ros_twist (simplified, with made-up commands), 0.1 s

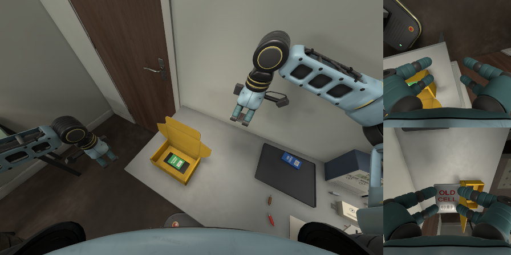R 435 -177 1111, 0 -1 -100, -85 53 -1, 31, tips 19 -23 109, 19 24 110, -19 24 110, -19 -23 109. L 375 365 925, 8 0 -100, 70 71 5, 49, tips 19 33 116, 19 -32 116, -19 -33 116, -19 33 116. Base. Head 0 52. Camera 128 1 1451, 61 0 -79, 0 -100 0

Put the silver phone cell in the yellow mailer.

right_twist: {linear: {x: -0.030, y: 0.258, z: 0.001}, angular: {x: 0.00, y: 0.00, z: 0.00}}
right_gripper: {position: 0.016}
right_thumb: {thumb_x: 0.000, thumb_y: 0.000, thumb_z: 0.000}
right_index: {index_x: 0.000, index_y: 0.000, index_z: 0.000}
right_middle: {middle_x: 0.000, middle_y: 0.000, middle_z: 0.000}
right_ring: {ring_x: 0.000, ring_y: 0.000, ring_z: 0.000}
left_twist: {linear: {x: 0.000, y: 0.000, z: 0.000}, angular: {x: 0.00, y: 0.00, z: 0.00}}
left_gripper: {position: 0.049}
left_thumb: {thumb_x: 0.000, thumb_y: 0.000, thumb_z: 0.000}
left_index: {index_x: 0.000, index_y: 0.000, index_z: 0.000}
left_middle: {middle_x: 0.000, middle_y: 0.000, middle_z: 0.000}
left_ring: {ring_x: 0.000, ring_y: 0.000, ring_z: 0.000}
cmd_vel: {linear: {x: 0.000, y: 0.000}, angular: {z: 0.00}}
head: {pan: 0.00, tilt: 0.00}
